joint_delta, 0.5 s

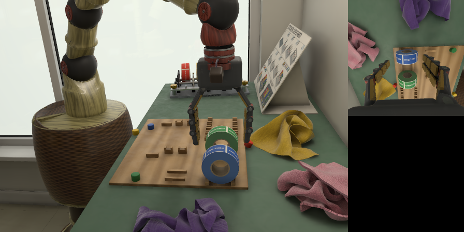R joints 36 30 17 64 0 68 -131, 608 -412 124, 0 0 -100, -100 -9 0, 100. Torso joints 91. Camera 690 -1101 450, -25 90 -36, 97 24 -7

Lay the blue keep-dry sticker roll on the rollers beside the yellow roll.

R502508518513500462503500
